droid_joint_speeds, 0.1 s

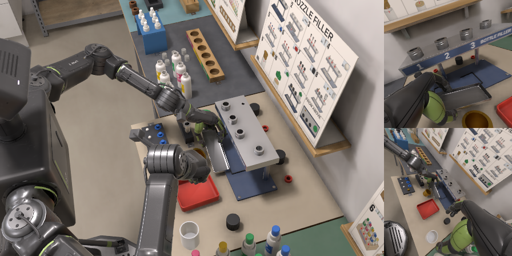R joints 100 59 -75 124 -82 77 -142, 382 -147 307, -19 7 -98, 83 55 -12, 72, tips 15 3 125, 24 90 126, 6 90 126, -10 40 66, -22 39 59. L joints 61 50 -82 101 35 -41 76, 555 159 56, 12 -35 -93, -99 -1 -12, 46, tips 14 -14 124, 23 -70 124, 7 -80 126, -10 -43 56, -22 -42 51. Torso joints 386. Base. Camera 287 -735 1151, 15 66 -74, 96 -27 -5

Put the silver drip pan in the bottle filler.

[0.08, 0.27, 0.16, 0.47, -0.27, -0.09, -0.34, 0.24, 0.000, 0.000, 0.000, 0.000, 0.000, 0.000, 0.000, 0.000, 0.000, 0.000, 0.000, 0.000, 0.000, 0.000, 0.000, 0.01, -0.36, 0.02, -0.36, -0.29, -0.10, -0.04, 0.69, 0.009, -0.011, -0.002, 0.000, 0.000, 0.000, 0.000, 0.000, 0.000, 0.000, 0.000, 0.000, 0.000, 0.000, 0.000, 0.000, 0.000, 0.000, 0.00]
